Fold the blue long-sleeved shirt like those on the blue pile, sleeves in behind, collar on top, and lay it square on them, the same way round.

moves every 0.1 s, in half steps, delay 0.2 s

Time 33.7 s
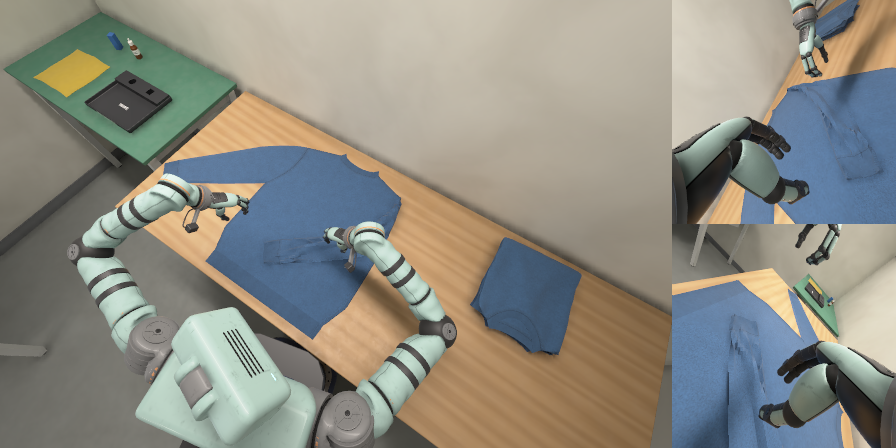C565 R504719333499600500424499565040t513513604i518566605m503565605e566699267 L429697348500600500411500455040t513487604i518435605m504435605e345683313

R583492478498518498500e532496450 L537502464500518500500
R583494478500516500500 L539502462500518500500
R584494476500516500500 L541502461500518500500
R586494474500518498500 L544502457500518498500e535518524
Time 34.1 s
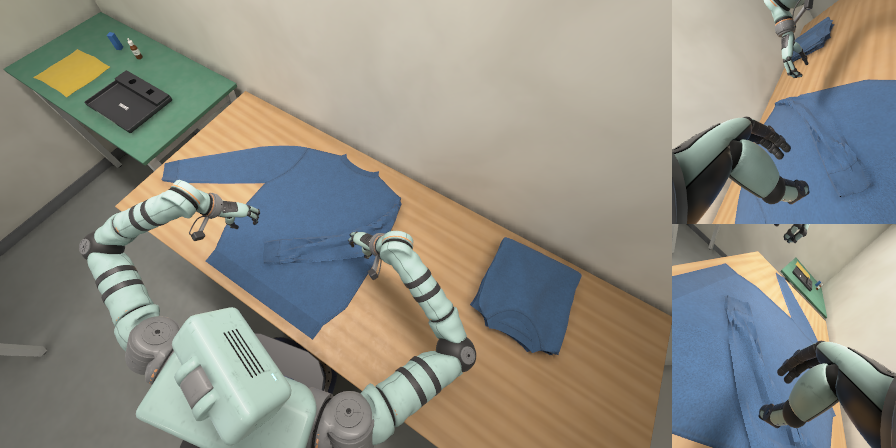C565 R523719329500600500433500574040t513513604i518566605m503565605e574698255 L437698341500600500405500467040t513487604i518435605m504435605e350684317

R586494472500518498500 L544504453498518498500e539518525
R584494472500518500500 L546504453498518500500e545514528
R584496472498518500500 L548504451500518500500
R586496470498516500500 L550504450500520500500
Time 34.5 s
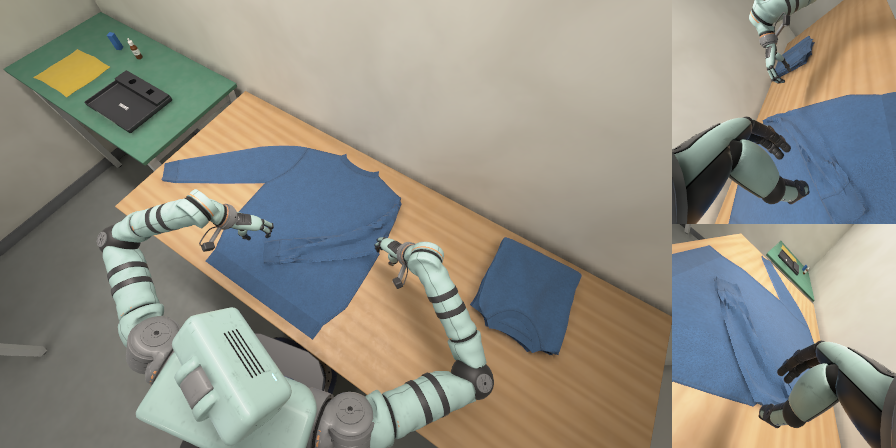C565 R542718324500600501443499582040t513513604i518566605m503565605e580695241 L447699331500600500402500481040t513487604i518435605m504435605e357687323

R588494468500516500500 L551504446500518500500
R587496466500518498500 L553504442500518498500
R587496464500518498500 L556504440500518498500
R587496464500518500500 L556504440498518500500
